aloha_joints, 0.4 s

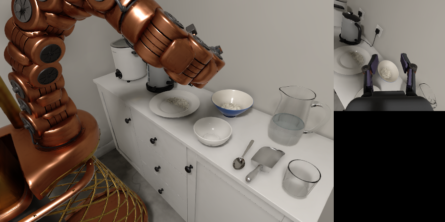R joints 75 10 -13 24 94 34 20, 534 -293 345, 80 56 -21, 58 -65 50, 58. Torso joints 590. Camera 12 -690 570, 52 64 -57, 74 -66 -7
[1.316, 0.174, -0.225, 0.416, 1.638, 0.589, 0.344, 0.60, 0.590]

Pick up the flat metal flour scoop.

[1.431, 0.233, -0.265, 0.328, 1.518, 0.598, 0.207, 0.60, 0.590]
